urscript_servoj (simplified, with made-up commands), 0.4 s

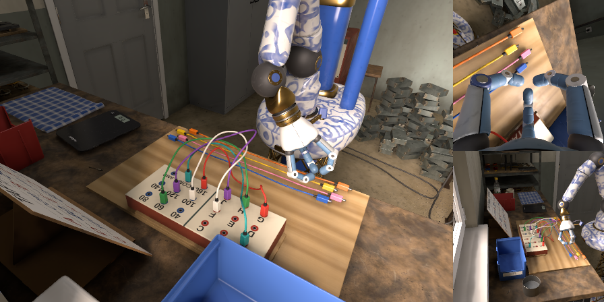R joints 7 19 14 129 51 42 -69, 397 182 86, -3 59 -81, 84 45 30, 18, tips 0 -17 133, 14 8 133, -15 8 132. Torso joints 576. Base. Camera 968 263 521, -71 -41 -58, -52 85 3
servoj([0.1177, 0.3388, 0.2395, 2.2504, 0.8901, 0.7406, -1.2014])
rq_move(224)
set_thumb([0.000, -0.017, 0.133])
set_index([0.014, 0.008, 0.133])
set_middle([-0.015, 0.008, 0.132])
set_torso([0.576])
set_base([0.000, 0.000, 0.0000])

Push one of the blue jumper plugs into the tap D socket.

servoj([0.1341, 0.3958, 0.2552, 2.2654, 0.9380, 0.6985, -1.2854])
rq_move(223)
set_thumb([0.000, -0.018, 0.132])
set_index([0.014, 0.008, 0.132])
